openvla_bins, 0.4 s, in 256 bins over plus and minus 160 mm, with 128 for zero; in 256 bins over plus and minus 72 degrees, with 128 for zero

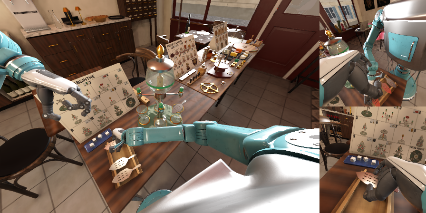R -241 202 569, -43 77 48, -51 -64 58, 21, tips 17 21 107, 17 71 108, 6 44 68. L -248 33 301, 10 94 34, -98 15 -14, 34, tips 15 -13 111, 16 -81 111, 6 -43 74. Base. Camera 573, 0 -67 -74

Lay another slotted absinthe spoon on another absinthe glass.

139 119 110 126 126 126 49 128 128 128 128 128 128 128 128 127 128 128 128 128 128 128 91 128 128 128 128 128 128 128 128 128 128 128 128
